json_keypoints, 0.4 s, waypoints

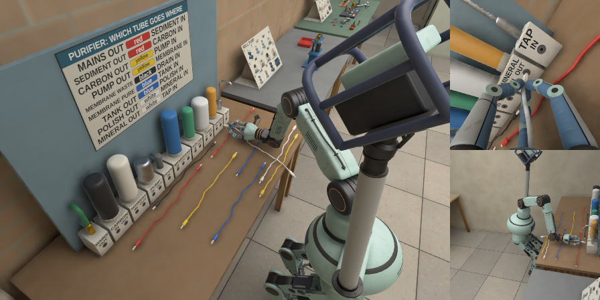R 597 -317 852, 99 2 -11, -11 0 -99, 3, tips 0 -10 148, 7 6 146, -7 6 147. Base. Camera 30 704 1766, 37 -63 -68, -86 -51 0
{"arm": {"points": [477.7, -318.9, 864.8, 598.2, -316.9, 863.0, 595.7, -317.0, 840.3], "thumb": [0.0, -10.0, 147.5], "index": [6.7, 5.6, 146.3], "middle": [-7.4, 6.2, 146.5]}, "base": [0.0, 0.0, 0.000]}

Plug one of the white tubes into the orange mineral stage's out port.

{"arm": {"points": [503.2, -319.2, 855.7, 623.5, -317.3, 852.0, 621.1, -317.3, 831.6], "thumb": [0.0, -4.8, 144.8], "index": [3.6, 2.2, 144.3], "middle": [-3.6, 2.4, 144.3]}, "base": [-0.1, -0.1, 0.000]}
